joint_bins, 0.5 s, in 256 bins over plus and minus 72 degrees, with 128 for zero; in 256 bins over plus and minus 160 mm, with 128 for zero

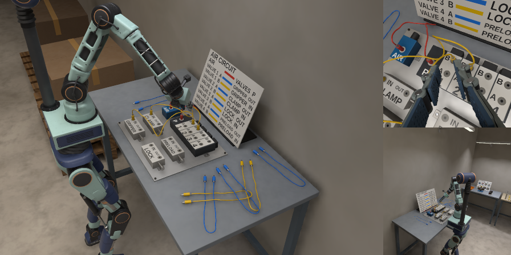R joints 21 24 -27 114 60 60 -125, 475 -185 189, 46 40 -79, 65 -76 -1, 26. Torso joints 413. Base. Camera -188 -1448 1161, 38 70 -61, 88 -48 1

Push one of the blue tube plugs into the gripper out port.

71 106 125 135 64 103 239 51 128 128 128 128
